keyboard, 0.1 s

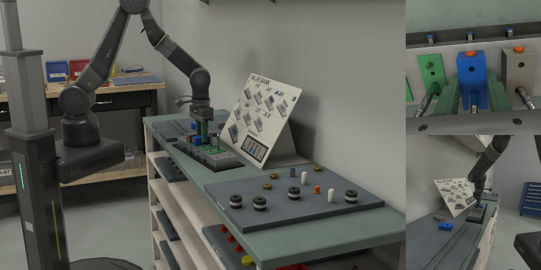R -18 486 1645, 0 100 0, -46 0 89, 31. Base. Camera 548, -1 28 96, 100 3 0

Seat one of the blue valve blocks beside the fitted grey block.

> z12
